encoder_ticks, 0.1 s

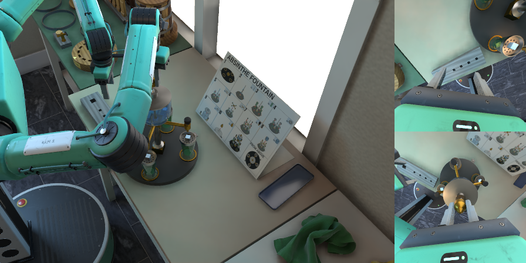R joints 116 32 -91 99 -66 99 -167, 540 -113 353, 1 0 -100, 83 -56 1, 28. L joints 118 32 -114 127 105 -69 64, 424 98 170, 0 0 -100, -39 -92 0, 70. Torso joints 586. Base. Camera 361 -1007 1174, 23 61 -76, 94 -33 1
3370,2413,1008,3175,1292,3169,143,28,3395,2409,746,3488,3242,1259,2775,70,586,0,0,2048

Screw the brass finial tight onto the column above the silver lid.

3368,2413,1007,3177,1290,3167,144,20,3395,2409,746,3488,3242,1259,2775,70,586,0,0,2048
